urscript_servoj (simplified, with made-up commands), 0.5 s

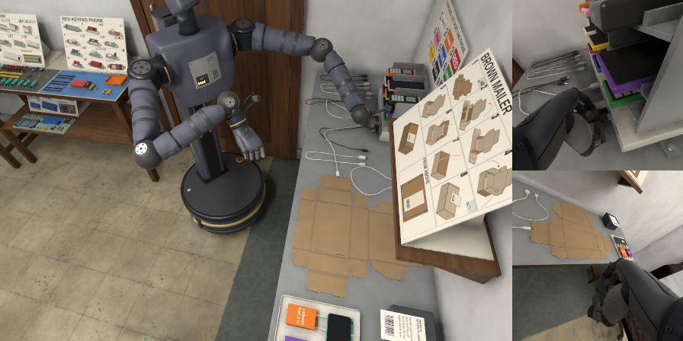R joints 73 29 -72 118 -136 100 -103, 504 -59 969, 0 0 -100, 100 0 0, 12, tips 17 28 106, 17 66 108, 6 44 74, -10 40 66, -22 39 60. L joints 81 42 -117 55 -115 84 -13, 585 546 796, 31 31 -90, 71 -71 -1, 4, tips 16 -33 106, 18 -60 109, 7 -45 63, -10 -43 56, -22 -42 51. Torso joints 663. Base. Camera 1133 -464 1804, -54 34 -77, 60 80 -6
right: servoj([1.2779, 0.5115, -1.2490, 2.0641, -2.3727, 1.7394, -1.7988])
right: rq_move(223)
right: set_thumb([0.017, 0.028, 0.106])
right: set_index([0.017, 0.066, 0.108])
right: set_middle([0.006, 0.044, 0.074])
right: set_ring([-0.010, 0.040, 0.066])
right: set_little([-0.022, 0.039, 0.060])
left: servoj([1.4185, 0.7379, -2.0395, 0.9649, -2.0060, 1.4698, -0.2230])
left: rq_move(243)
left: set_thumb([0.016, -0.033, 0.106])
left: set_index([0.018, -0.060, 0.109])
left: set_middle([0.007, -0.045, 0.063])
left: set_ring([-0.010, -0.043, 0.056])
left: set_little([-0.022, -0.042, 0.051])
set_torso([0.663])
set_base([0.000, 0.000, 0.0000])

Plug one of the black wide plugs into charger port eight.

right: servoj([1.2785, 0.5070, -1.2505, 2.0575, -2.3732, 1.7388, -1.8004])
right: rq_move(222)
right: set_thumb([0.017, 0.027, 0.106])
right: set_middle([0.006, 0.044, 0.073])
right: set_little([-0.021, 0.039, 0.059])
left: servoj([1.4141, 0.7466, -2.0248, 0.9477, -1.9978, 1.4330, -0.2344])
left: rq_move(255)
left: set_thumb([0.020, -0.053, 0.095])
left: set_index([0.023, -0.039, 0.095])
left: set_ring([-0.010, -0.044, 0.056])
